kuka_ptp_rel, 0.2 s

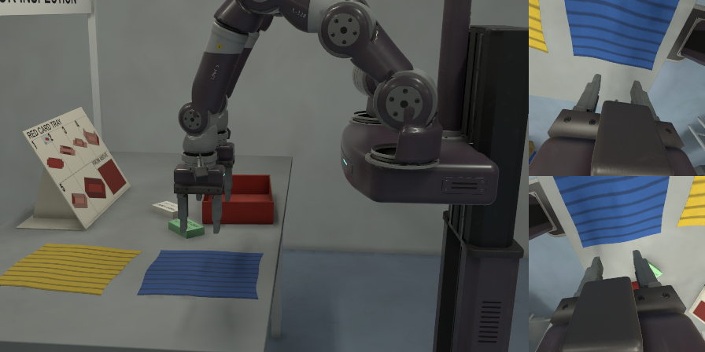R joints -11 32 30 93 0 25 -78, 442 -110 152, 0 0 -100, 100 -1 0, 56. L joints -12 42 10 106 1 21 -79, 441 107 153, 0 -1 -100, -100 0 0, 56. Torso joints 786. Base. Camera 254 1295 580, 5 -96 -26, -100 -5 1

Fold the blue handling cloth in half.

R: PTP_REL {A1 0.03, A2 -0.01, A3 0.01, A4 0.01, A5 0.02, A6 -0.01, A7 -0.05}
L: PTP_REL {A1 -0.03, A2 0.00, A3 -0.01, A4 -0.01, A5 -0.03, A6 0.01, A7 0.06}
SET_base({forward 0.5, left 8.5, turn_left 0.11})
